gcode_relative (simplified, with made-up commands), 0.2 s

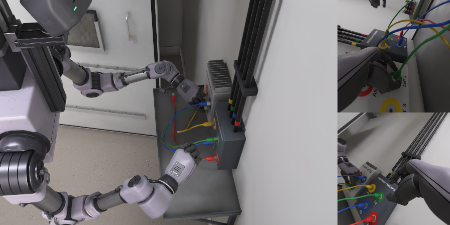R 491 -59 275, 58 60 -55, 34 44 83, 13, tips 15 27 125, 22 67 126, 5 43 74, -11 40 66, -27 38 59. L 579 242 136, 69 -17 -70, -17 91 -39, 14, tips 14 -26 124, 22 -66 125, 5 -44 69, -11 -40 62, -27 -38 56. Base. Camera 379 -616 1211, 4 62 -79, 100 -8 -1

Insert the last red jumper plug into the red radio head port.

T1 G91 G1 X0.0 Y0.0 Z0.0 A0.0 B0.0 C0.0 S13.5
T2 G91 G1 X-15.5 Y5.0 Z10.3 A0.0 B0.0 C0.5 S13.7
T2 M100 (middle) 0.0 0.4 3.2
T2 M100 (ring) 0.2 0.0 0.9
T2 M100 (little) -0.3 -0.1 1.0
